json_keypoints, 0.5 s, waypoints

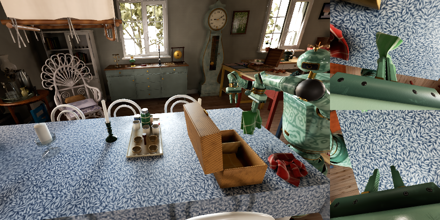R 507 -197 153, -7 42 -91, 98 18 0, 30. L 452 80 215, 1 -1 -100, 26 -97 1, 2. Base. Camera 857 1073 683, 16 -88 -44, -99 -17 -3
{"right": {"points": [516.1, -247.0, 262.0, 482.7, -201.3, 153.2, 532.3, -192.4, 153.4]}, "left": {"points": [451.1, 81.0, 334.8, 454.8, 69.6, 214.9, 449.2, 90.6, 214.7]}, "base": [0.0, 0.0, 0.000]}

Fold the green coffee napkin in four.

{"right": {"points": [516.2, -247.0, 262.0, 482.7, -201.3, 153.2, 532.3, -192.4, 153.4]}, "left": {"points": [456.1, 110.7, 355.2, 459.5, 100.1, 235.3, 454.4, 119.4, 235.1]}, "base": [0.0, 0.1, 0.000]}
